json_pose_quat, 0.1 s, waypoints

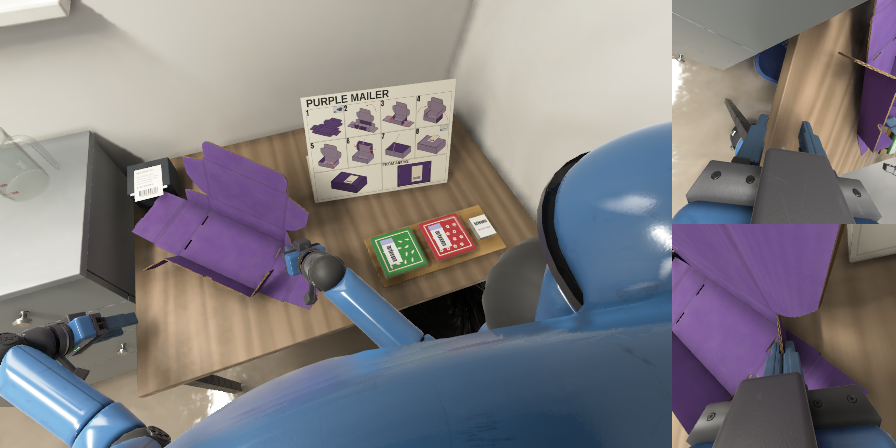R 476 -77 823, 70 17 -69, 0 -97 -24, 6. L 464 352 818, 25 -49 -84, -1 -87 50, 46. Base. Camera 90 -28 1599, 46 -21 -86, -42 -91 0
{"right": {"position": [0.476, -0.077, 0.823], "rotation": [0.112, -0.919, 0.045, -0.374], "gripper": 0.006}, "left": {"position": [0.464, 0.352, 0.818], "rotation": [0.258, 0.958, 0.029, 0.120], "gripper": 0.046}, "base": [0.000, 0.000, 0.000]}

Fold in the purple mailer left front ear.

{"right": {"position": [0.477, -0.077, 0.819], "rotation": [0.112, -0.920, 0.044, -0.372], "gripper": 0.000}, "left": {"position": [0.464, 0.331, 0.819], "rotation": [0.257, 0.958, 0.031, 0.122]}}
